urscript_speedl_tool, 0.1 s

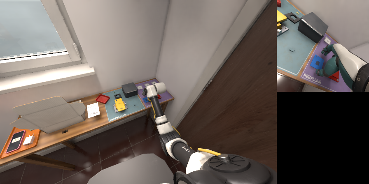R 87 603 530, -1 100 2, -40 -2 91, 65, tips 15 7 125, 24 87 125, 6 88 125, -10 40 66, -21 39 60. Base. Camera 647, 1 71 70, 100 -2 0

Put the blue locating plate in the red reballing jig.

speedl(in_tool([-0.001, -0.002, 0.070, 0.00, 0.00, 0.00]), a=5)
rq_move(90)
set_thumb([0.000, 0.000, 0.000])
set_index([0.000, 0.000, 0.000])
set_middle([0.000, -0.011, -0.006])
set_ring([0.000, 0.000, 0.000])
set_little([0.000, 0.000, 0.000])
set_base([0.000, 0.000, 0.00])
